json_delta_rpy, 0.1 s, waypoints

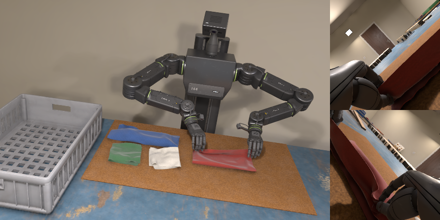R 516 -5 28, 29 16 -94, 82 47 33, 0, tips 15 39 102, 17 51 104, 2 39 105, -11 42 102, -24 43 92. L 504 226 25, 51 -5 -86, -85 7 -52, 0, tips 12 -34 105, 18 -42 105, 3 -39 105, -11 -40 103, -24 -42 93. Base. Camera 1856 -92 807, -91 -6 -41, -11 99 10

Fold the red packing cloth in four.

{"right": {"position": {"x": -5.7, "y": -2.7, "z": -2.0}, "rotation": {"roll": -2.5, "pitch": 4.3, "yaw": 0.7}, "grip": 0.51, "thumb": {"thumb_x": -3.1, "thumb_y": -26.8, "thumb_z": 1.9}, "index": {"index_x": 0.4, "index_y": 14.7, "index_z": 0.9}, "middle": {"middle_x": 1.2, "middle_y": 27.1, "middle_z": -0.3}, "ring": {"ring_x": 0.7, "ring_y": 22.6, "ring_z": -0.1}, "little": {"little_x": 0.8, "little_y": 23.8, "little_z": 0.1}}, "left": {"position": {"x": -6.0, "y": -0.7, "z": 0.0}, "rotation": {"roll": 0.4, "pitch": 6.4, "yaw": 0.0}, "grip": 0.53, "thumb": {"thumb_x": 0.7, "thumb_y": 22.4, "thumb_z": -0.5}, "index": {"index_x": 0.1, "index_y": -25.1, "index_z": -0.1}, "middle": {"middle_x": -0.2, "middle_y": -26.4, "middle_z": 0.3}, "ring": {"ring_x": 0.9, "ring_y": -25.3, "ring_z": 0.0}, "little": {"little_x": -0.1, "little_y": -25.0, "little_z": -0.4}}}
